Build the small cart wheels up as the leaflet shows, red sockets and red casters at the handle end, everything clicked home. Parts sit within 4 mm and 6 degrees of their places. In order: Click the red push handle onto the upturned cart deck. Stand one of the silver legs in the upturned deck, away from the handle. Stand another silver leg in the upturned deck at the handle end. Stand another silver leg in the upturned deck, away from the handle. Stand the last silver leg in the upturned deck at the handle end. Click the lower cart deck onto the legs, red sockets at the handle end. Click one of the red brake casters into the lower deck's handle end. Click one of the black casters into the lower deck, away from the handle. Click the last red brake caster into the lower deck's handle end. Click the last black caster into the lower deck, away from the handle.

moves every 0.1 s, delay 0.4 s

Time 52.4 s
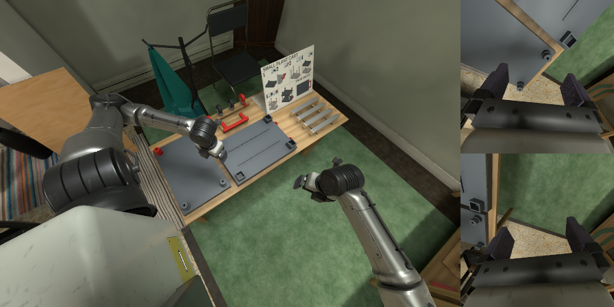C564 R572649285500600507590503457094e585602201 L481655325508600502586494450094e397606343 E558564

hold
B502500503
B506500511
B512500523
B518500535
B524500546
B529499555
B534497562
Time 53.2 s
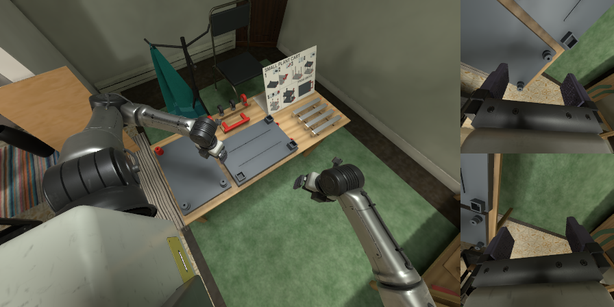C564 R572649285500600507590503457094e586602201 L480655324508600502586494450094e397606343 E558564

B537495569
B540493575
B542490578
B542487580
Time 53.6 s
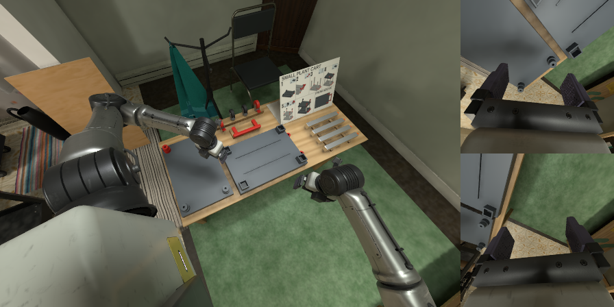C564 R572649285500600507590503457094e586602201 L480655325508600502586494450094e397606343 E558564

B541485579
B539483577
B536482574
B532482568
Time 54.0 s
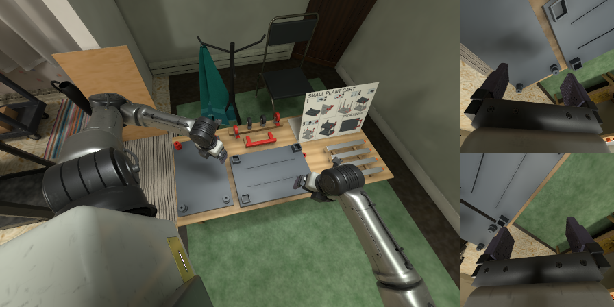C564 R572649285500600507590503457094e585602201 L481655325508600502586494450094e397606343 E558564

B528482562
B523483553
B518486543
B512489532
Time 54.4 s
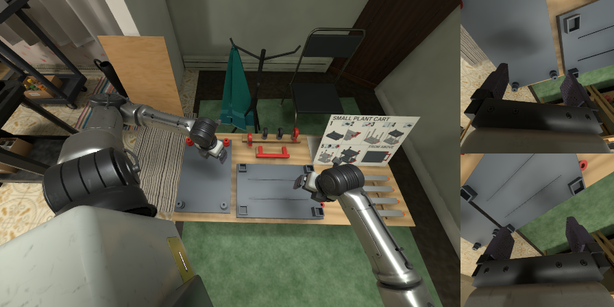C564 R572649285500600507590503457094e585602201 L481655325508600502586494450094e397606343 E558564

B507493522
B504497511
B503498507
B505495512
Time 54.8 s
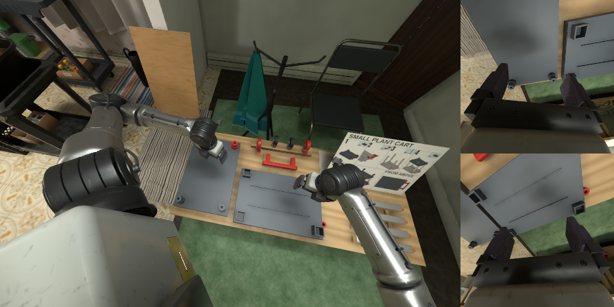C564 R572649285500600507590503457094e585602201 L481655325508600502586494450094e397606343 E558564

B509490525
B514485537
B518481548
B521476557
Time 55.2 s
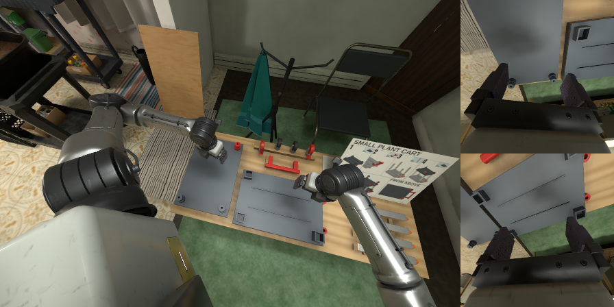C564 R572649285500600507590503457094e586602201 L480655325508600502586494450094e398606343 E558564

B523472565
B524468572
B523465576
B522462579
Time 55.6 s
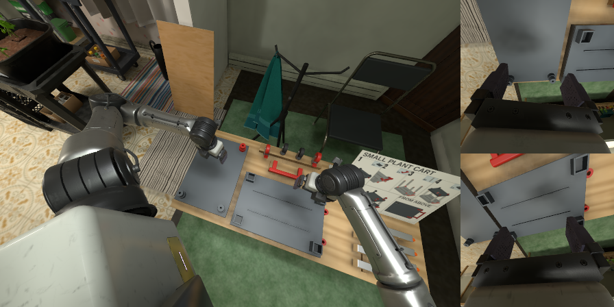C564 R572649285500600507590503457094e586602201 L480655325508600502586494450094e397606343 E558564

B521460579
B518459578
B515460576
B512462571
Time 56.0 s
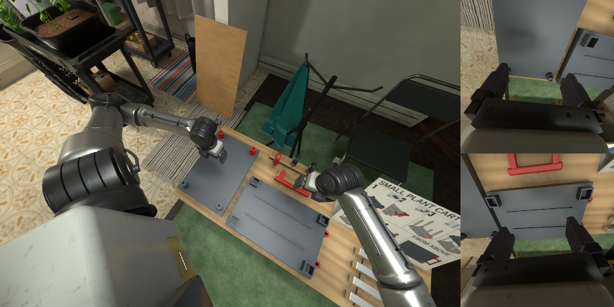C564 R572649285500600507590503457094e585602201 L480655325508600502586494450094e397606343 E558564

B508466565
B505470557
B504475548
B502480538
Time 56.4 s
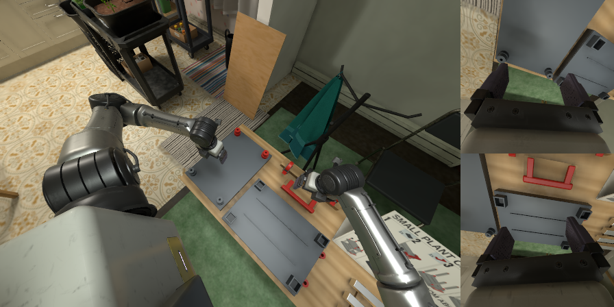C564 R572649285500600507590503457094e585602201 L481655325508600502586494450094e397606343 E558564

B501486527
B500492514
hold
hold
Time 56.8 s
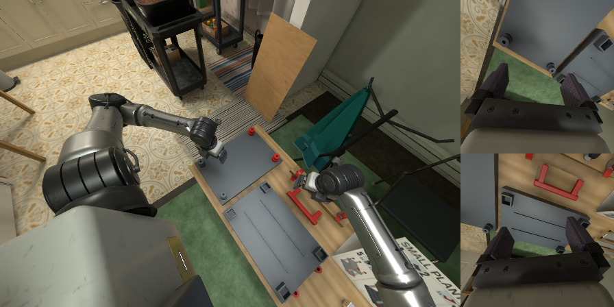C564 R572649285500600507590503457094e585602201 L481655325508600502586494450094e397606343 E558564

hold
hold
hold
R504501498500505500460
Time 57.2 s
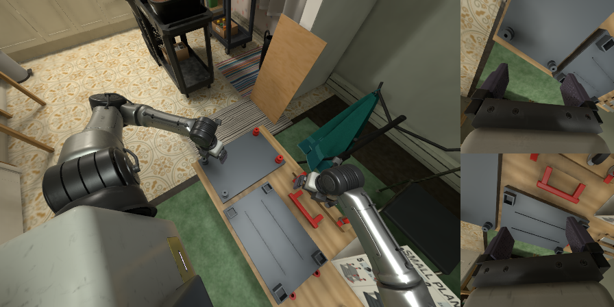C564 R572649285500600507590503457094e586602201 L480655325508600502586494450094e397606343 E558564

R509503496500511499460
R511506495500515499460
R511509495500518499500
R510512495500519499460
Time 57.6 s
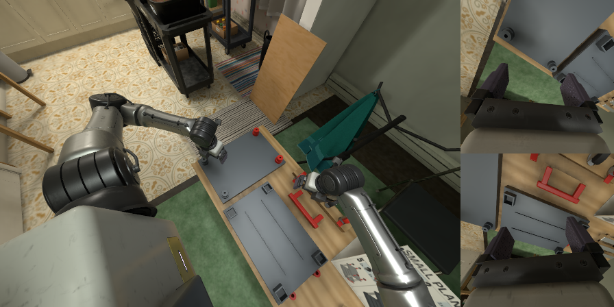C564 R572649285500600507589503454094e586602201 L480655325508600502586494450094e397606343 E558564

R509513495499518499466
R508514496499518499500
R508514497500519498500
R506515497500519498500
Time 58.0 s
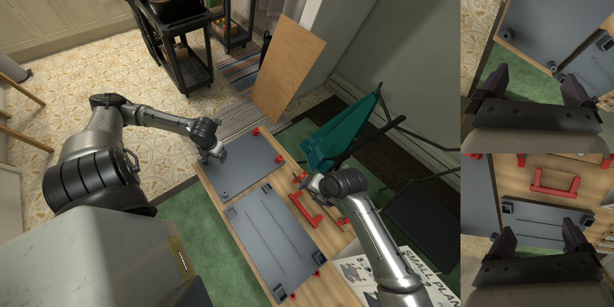C564 R577653283503600506575502433073e585604199 L481655325508600502586494450094e397606343 E558564

R506515497500518499500
R505515497500518499500
R505515497500519499500
R505515498500519498500
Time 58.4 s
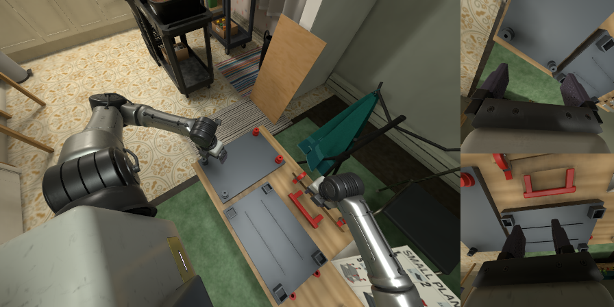C564 R580659281507600504553500415048e584608198 L481655325508600502586494450094e397606343 E558564

R504516498499518498500
R504516498499518499500
R504516497500518499500
R504516497500518499500
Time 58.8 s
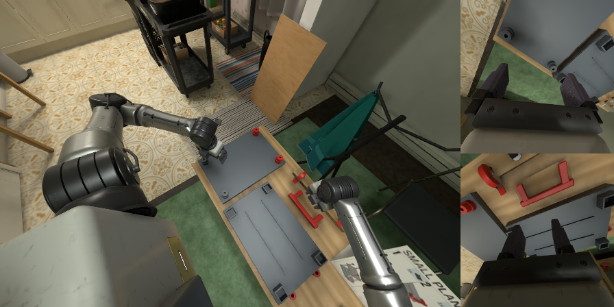C564 R583666280509600502528499404048e582612198 L481655325508600502586494450094e397606343 E558564

R503516498500519499500
R503516498500519498500
R503515498500518498500
R503516498500518499500
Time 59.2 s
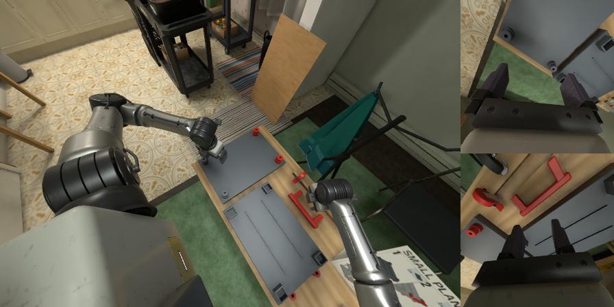C564 R584672279511599498501498400048e579616198 L481655325508600502586494450094e397606343 E558564

R502516498500518499500
R502516498499518499500
R502516498499519499500
R503516498500519498500
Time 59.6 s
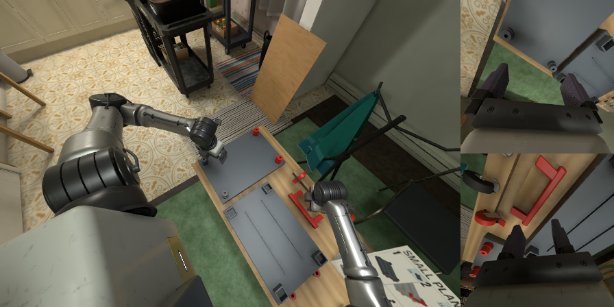C564 R586679278512599495473498404048e576620200 L481655325508600502586494450094e397606343 E558564

R502516498500518498500
R501516498500518499500
R501515498500519499500
R501516498500518499500
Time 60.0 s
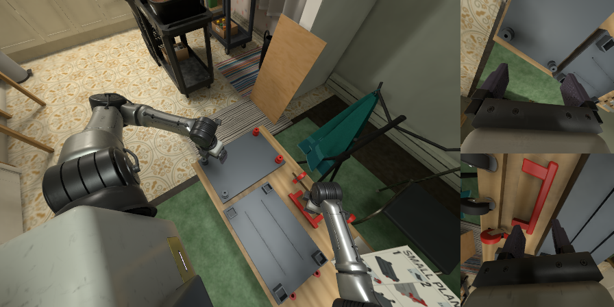C564 R587686277512599491448498415048e572624202 L481655325508600502586494450094e397606343 E558564

R502515498500517498500
R502512498500514499500
R501508499500510499500
R500505499500506499500
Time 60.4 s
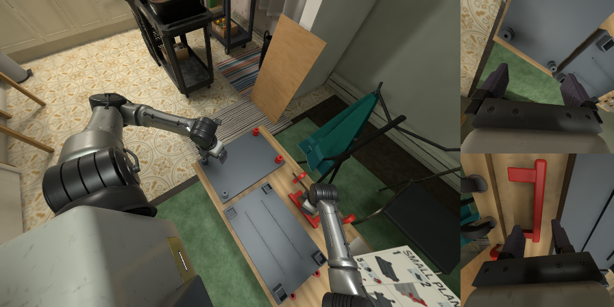C564 R587693276510599488427499432048e568627204 L481655325508600502586494450094e397606343 E558564

R500503499
R500501500500501500500
hold
hold
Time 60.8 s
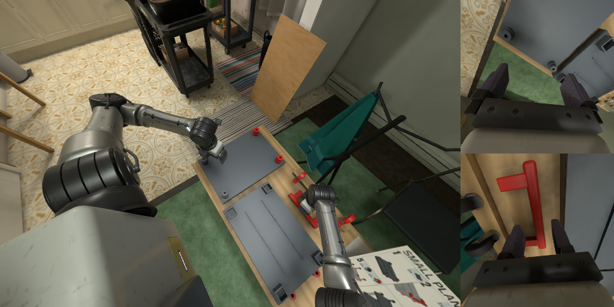C564 R587697275510599486416500445048e566629205 L481655325508600502586494450094e397606343 E558564

hold
R501506499
R502513498
R502518497
R501520497
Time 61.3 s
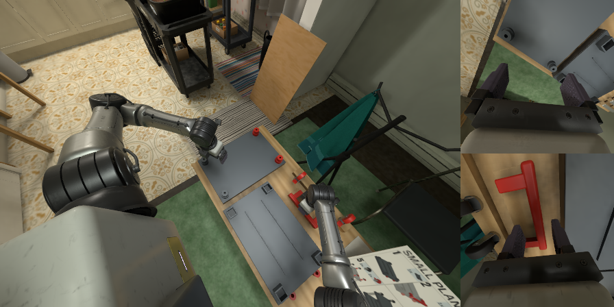C564 R587697276509599486416500446048e566629206 L481655325508600502586494450094e397606343 E558564

R501520497499500500500
R501517497
R501512499
R501508499500500500460
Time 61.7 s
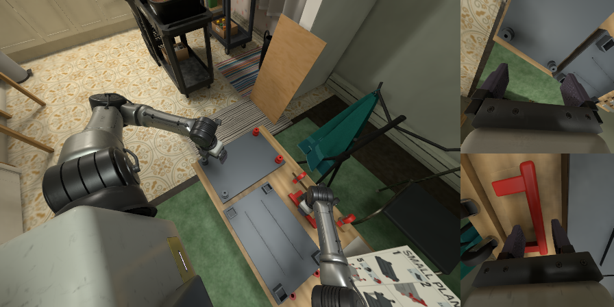C564 R588703275509599486416500446048e563630207 L480655325508600502586494450094e397606343 E558564

R501504499500500500460
R501502499500500500460
R501501500500500500460
R500500500500500500463
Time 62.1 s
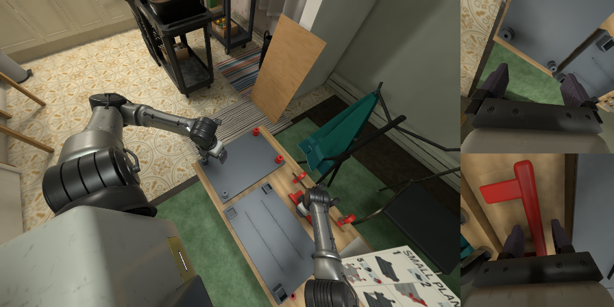C564 R589710274509598485416500446048e561631210 L481655325508600502586494450094e397606343 E558564

hold
R500500500
hold
hold
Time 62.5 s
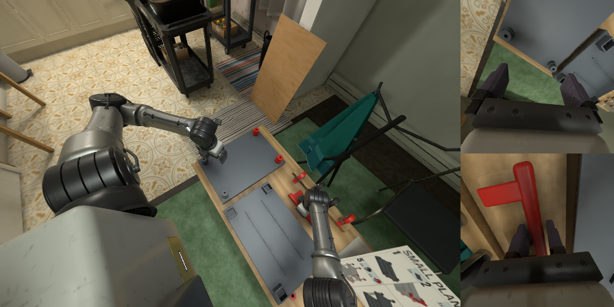C564 R589711273509598485416499446023e560631210 L481655325508600502586494450094e397606343 E558564

R500492500
R500483500
R501476500e514494488
R501473499500498500500
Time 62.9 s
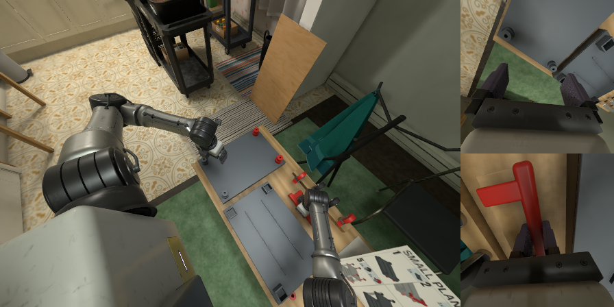C564 R589711273509598485416499446021e560631210 L481655325508600502586494450094e397606343 E558564

R500468494500492500500
R500465486500485500500
R500469475500481500500
R499476467500480501500
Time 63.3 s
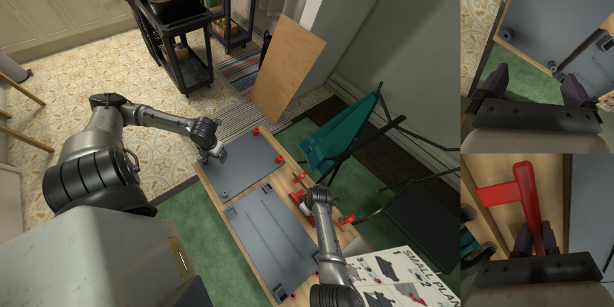C564 R589701273510598485417500445021e565629205 L481655325508600502586494450094e397606343 E558564

R497484462500481501500
R497489460500481500500
R498492459500480500500
R499494458500480500500
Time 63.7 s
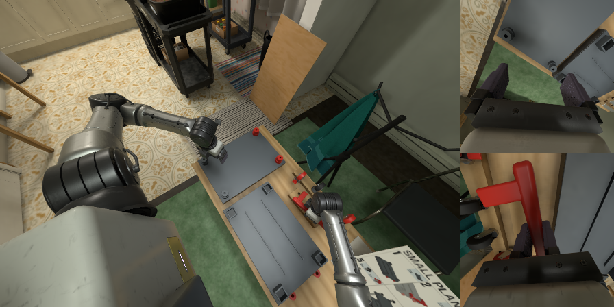C564 R589688264513598488433500426021e574626190 L481655325508600502586494450094e397606343 E558564

R499495458499481500500
R498497458499481501500
R498498459500480501500
R498499459500481500500
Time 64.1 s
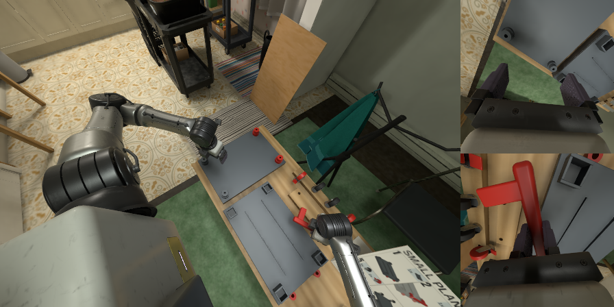C564 R588684247516598493457501410021e579623170 L481655325508600502586494450094e397606343 E558564

R498501458500481500500
R498502458500481500500
R498503458500481500500
R498505459500481500500
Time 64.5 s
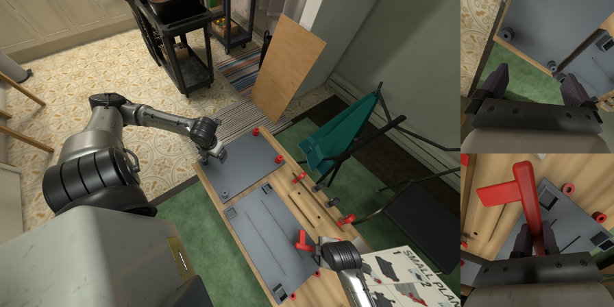C564 R587683229517598497485500401021e581618151 L481655325508600502586494450094e397606343 E558564

R497508459500480500500
R497511460500481500500
R497516463500481501500
R499522467500481500500
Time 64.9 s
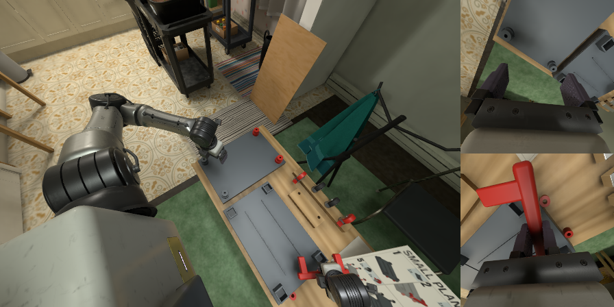C564 R586685211518598503514500401021e579610133 L481655325508600502586494450094e397606343 E558564

R499528476500483500500
R499531487500486500500
R499524496500491500500
R500515499
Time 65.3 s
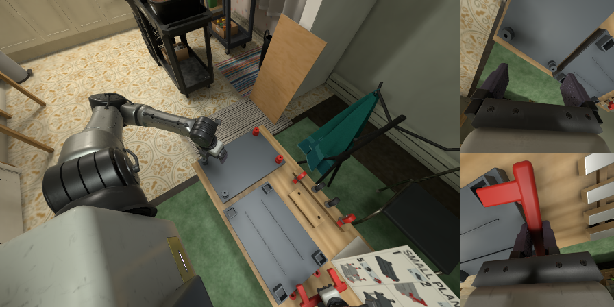C564 R585692195516598508542500409021e575605121 L481655325508600502586494450094e397606343 E558564

R500507500
R500503500
R500501500
hold
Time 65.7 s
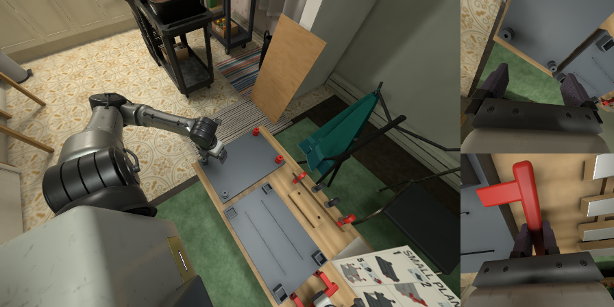C564 R584702191515598510554500416021e573608121 L480655325508600502586494450094e397606343 E558564

hold
hold
R500501500
R500503499499500499500
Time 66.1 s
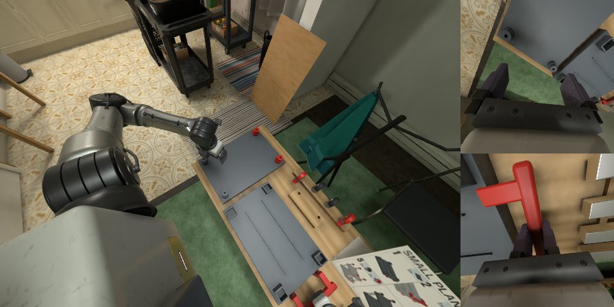C564 R584703191515598510554500416021e573608122 L481655325508600502586494450094e397606343 E558564

R500505499
R500506499
R500507500
R500507500
R500506500
R500507500
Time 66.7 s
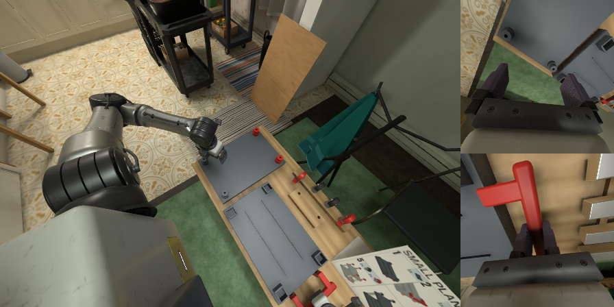C564 R584704191515598509554499416021e573609123 L480655325508600502586494450094e397606343 E558564

R500507500
R500507500
R500507500
R500507500
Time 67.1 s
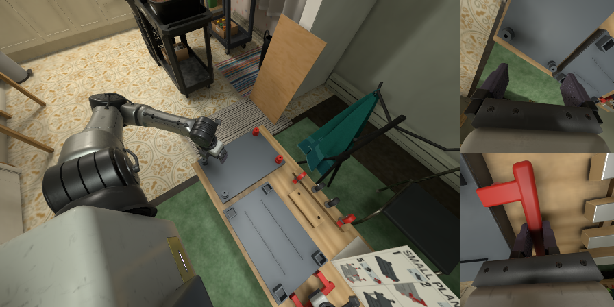C564 R585707191516598509554499416021e573611124 L481655325508600502586494450094e397606343 E558564

R499507499
R499510499
R499512499
R499513500
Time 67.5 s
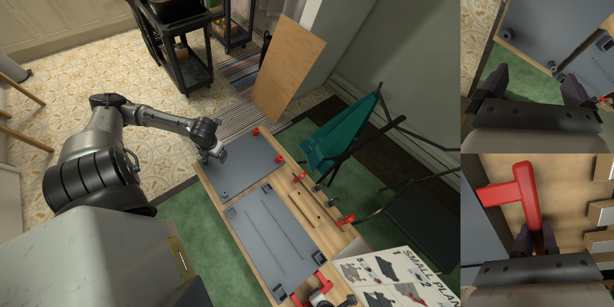C564 R585710191515598509554500416021e573612125 L481655325508600502586494450094e397606343 E558564

hold
hold
R499500500
R499500500499500499521
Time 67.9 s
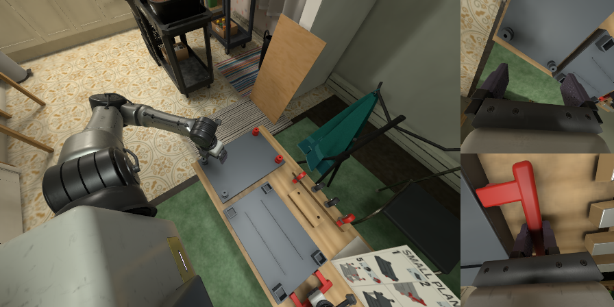C564 R585711191515598510554500416021e572613125 L481655325508600502586494450094e397606343 E558564

R499500500
R499499500
hold
hold
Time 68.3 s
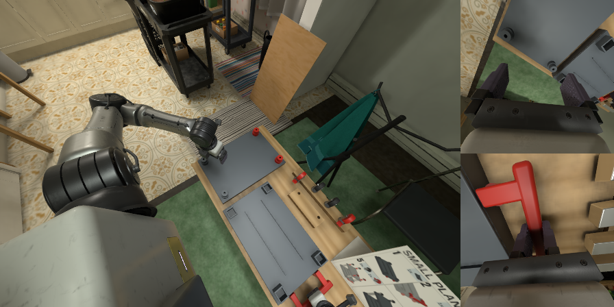C564 R585710191515598509554499416021e573612124 L480655325508600502586494450094e397606343 E558564

hold
R500499500
R499493499
R498485499
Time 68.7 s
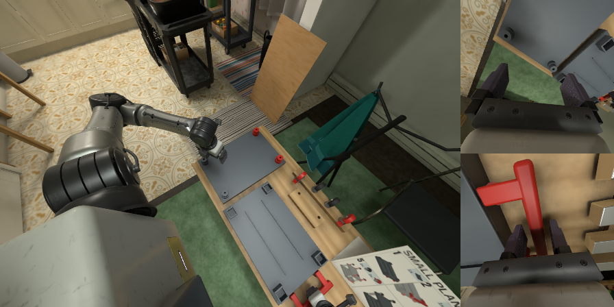C564 R584710191516598509554499416042e573612125 L481655325508600502586494450094e397606343 E558564

R498481498
R498481498
R498485499
R499490499
R499496500
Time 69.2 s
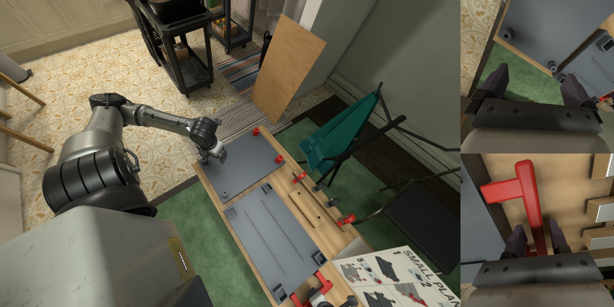C564 R584706191516598509554499416042e573609122 L481655325508600502586494450094e397606343 E558564

hold
hold
E494500
E476501
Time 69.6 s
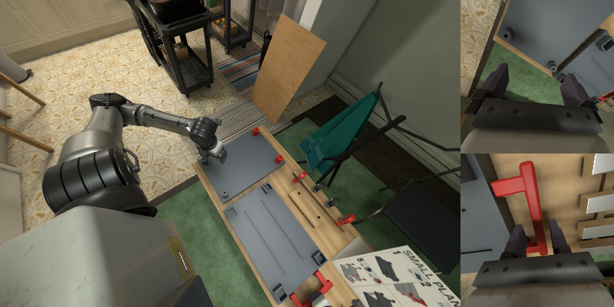C564 R583700190516598509554499416042e573607120 L481655325508600502586494450094e397606343 E558564

E448503
E416505
E386506
E362507
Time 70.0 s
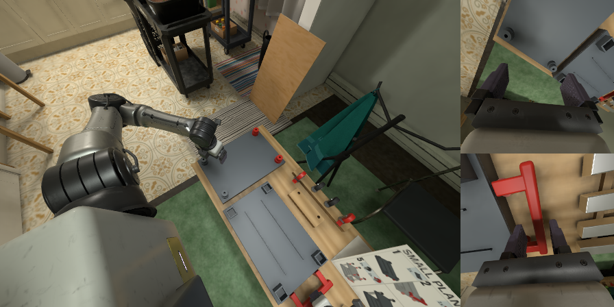C564 R584700193516598509556499417042e576607122 L478655324508600502588494452094e395606340 E557564

E346508
E339509
E341509
E352508
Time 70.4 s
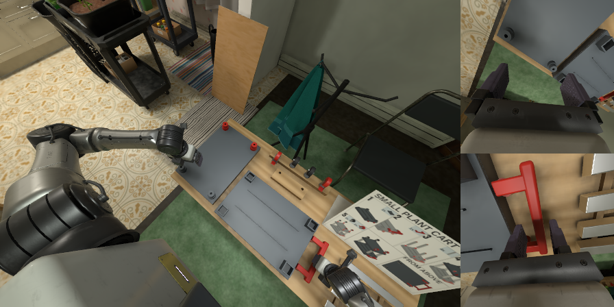C565 R594700232510598515585499448042e616607165 L443655308506600506600494493094e361606289 E532565

E371507
E398506
E431504
hold
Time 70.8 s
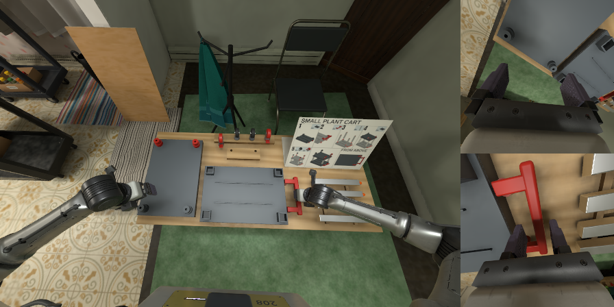C567 R575699294499598518599499513042e635606255 L410654259501600508582494557094e358605191 E493568

hold
hold
hold
hold
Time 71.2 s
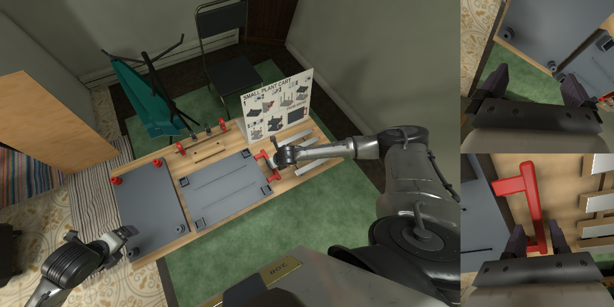C569 R550699318493598516588499547042e619606303 L408654226498600508557494582094e384605145 E473569

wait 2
R507495501500505500512
R515490501500511500500
R523488502500516500500
R526488502500518500500
